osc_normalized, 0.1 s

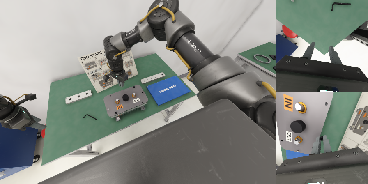R 551 -77 150, 0 0 -100, 84 54 1, 11. L 430 380 192, 0 -1 -100, -85 -53 0, 48. Base. Camera 117 -27 666, 53 -22 -82, -38 -92 0

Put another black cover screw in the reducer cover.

[-0.025, 0.124, 0.007, 0.007, 0.004, 0.179, 1.00, 0.000, 0.000, 0.000, 0.000, 0.000, 0.000, 0.14, 0.000, 0.000, 0.000]
